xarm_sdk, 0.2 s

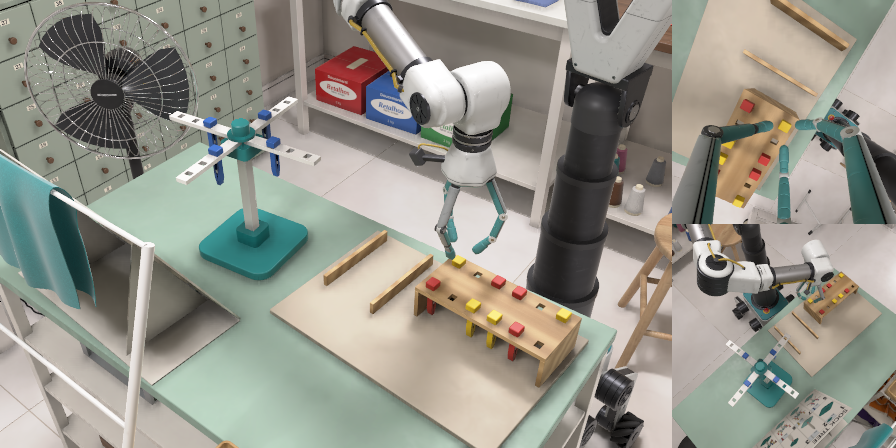R 446 21 118, 0 0 -100, -100 -9 0, 39, tips 0 -25 199, 23 13 200, -23 13 199. Base. Camera 1234 598 907, -52 -60 -61, -74 67 -2
arm.set_servo_cartesian([446.1, 21.2, 117.9, -179.8, 0.0, -84.8])
arm.set_gripper_position(190)
arm.move_thumb(0.0, -25.5, 199.0)
arm.move_index(22.9, 13.0, 199.7)
arm.move_middle(-22.6, 13.1, 199.3)
base.move(0.0, 0.0, 0.0)

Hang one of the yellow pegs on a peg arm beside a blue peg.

arm.set_servo_cartesian([446.3, 20.6, 95.0, -179.8, -0.1, -84.8])
arm.set_gripper_position(145)
arm.move_thumb(0.0, -21.5, 199.0)
arm.move_index(17.9, 10.0, 198.7)
arm.move_middle(-18.6, 11.1, 199.3)
base.move(0.0, 0.1, 0.0)
